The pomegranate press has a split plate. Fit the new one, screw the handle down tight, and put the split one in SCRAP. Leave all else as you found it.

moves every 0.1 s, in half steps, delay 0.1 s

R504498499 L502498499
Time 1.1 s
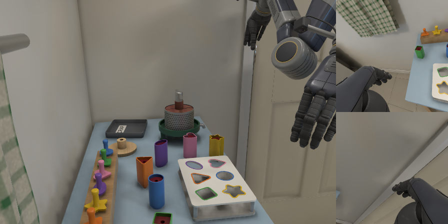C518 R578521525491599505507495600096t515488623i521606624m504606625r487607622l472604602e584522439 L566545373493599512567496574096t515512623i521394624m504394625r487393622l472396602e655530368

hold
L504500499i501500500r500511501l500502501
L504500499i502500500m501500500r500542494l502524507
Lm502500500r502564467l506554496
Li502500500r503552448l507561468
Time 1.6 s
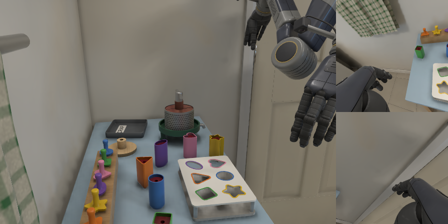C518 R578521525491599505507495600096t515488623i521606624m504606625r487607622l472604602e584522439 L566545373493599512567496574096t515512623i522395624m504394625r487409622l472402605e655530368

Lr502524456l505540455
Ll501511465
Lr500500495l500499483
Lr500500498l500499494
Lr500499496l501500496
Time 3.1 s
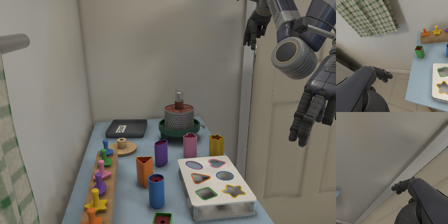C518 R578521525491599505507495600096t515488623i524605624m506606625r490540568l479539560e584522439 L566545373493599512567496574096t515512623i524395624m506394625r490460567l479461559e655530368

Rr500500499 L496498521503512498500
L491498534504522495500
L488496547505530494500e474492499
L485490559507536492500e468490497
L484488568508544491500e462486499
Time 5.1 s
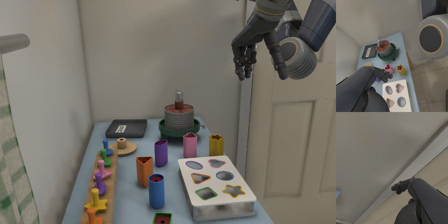C518 R578521525491599505507495600096t515488623i524605624m506606625r490540567l479539559e584522439 L552526405518598491541484410096t515512623i524395624m506394625r490460567l479461559e611498346

L478478428508532507500e484440442
L477478427509526506500e490442447
L478476424508522507500e495444451
L479474426509518508500e499450456
L481474432509512508500e501456462
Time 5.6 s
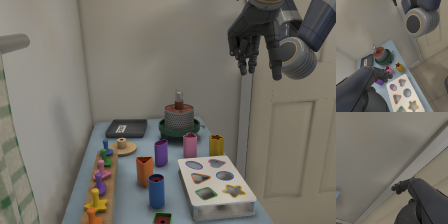C518 R578521525491599505507495600096t515488623i524605624m506606625r490540567l479539559e584522439 L545521388511599493518491402096t515512623i524395624m506394625r490460567l479461559e608482330

L483478438507508510500e502460466
L485480446506506508500e505464474
L488482454505504506500e504472482
L493484465502504506500e505480486
L497488477502502506500e504490489
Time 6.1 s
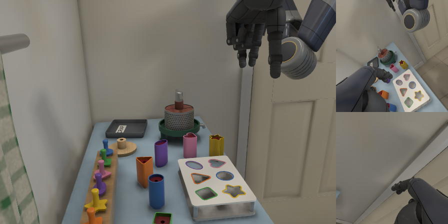C518 R578521525491599505507495600096t515488623i524605624m506606625r490540567l479539559e584522439 L539515371502600499510499400096t515512623i524395624m506394625r490460567l479461559e609472321

Le499492496
L502498496
hold
hold
hold
hold
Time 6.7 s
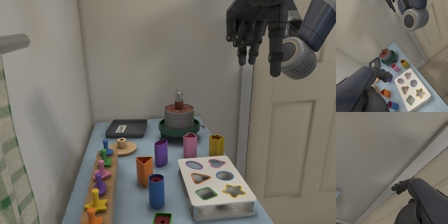C518 R578521525491599505507495600096t515488623i524605624m506606625r490540567l479539559e584522439 L538514369500600500509500400096t515512623i524395624m506394625r490460567l479461559e610470319

L507498500
hold
L506498498
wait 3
R503498500
R500494500503498500500
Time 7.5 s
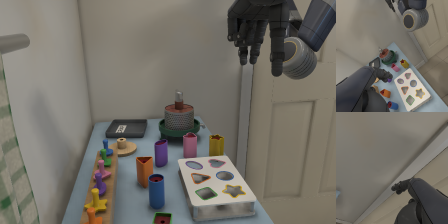C518 R578521525491599505507495600096t515488623i524605624m506606625r490540567l479539559e584522439 L539513369500600500509500400096t515512623i524395624m506394625r490460567l479461559e610470319

R496490501504494499500
R490486503508490497500e510508507
R485480504510486497500e517512512
R482478503512484496500e518512511
R476474501514480495500e521510512
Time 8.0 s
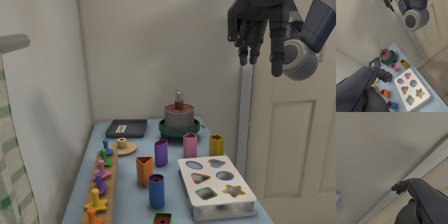C518 R574517526492599511499489599096t515488623i524605624m506606625r490540567l479539559e586524441 L539513369500600500509500400096t515512623i524395624m506394625r490460567l479461559e610471319

R470472497515478494500e525512513
R467472493517474492500e528514514
R463474488517470490500e531516514
R457478483519466488500e535514516
R452482473518464487500e536516515
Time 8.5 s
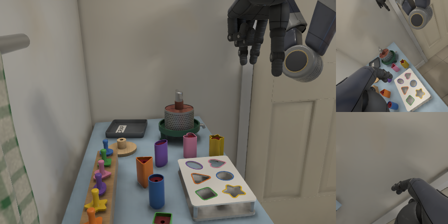C518 R565510525497597525473475593096t515488623i524605624m506606625r490540567l479539559e593527444 L539513369500600500509500400096t515512623i524395624m506394625r490460567l479461559e610471319

R449486463516462488500e538514517
R445492454513460490500e539512515
R438498444511458494500e536510515
R431500432506456501500e531510514
R426502416498456507500e526506515
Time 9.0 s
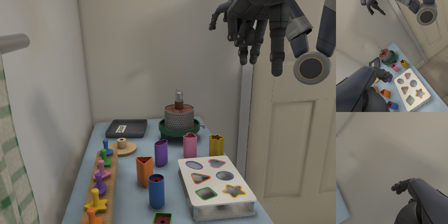C518 R548508513494593536439468572096t515488623i524605624m506606625r490540567l479539559e603531449 L539513369500600500509500400096t515512623i524395624m506394625r490460567l479461559e610470319

R424502402490456513500e522504516
R424500387480456517500e515502516
R430500375474456519500e509502518
R441498366469458519500e507500520
R455498361464458515500e506498521
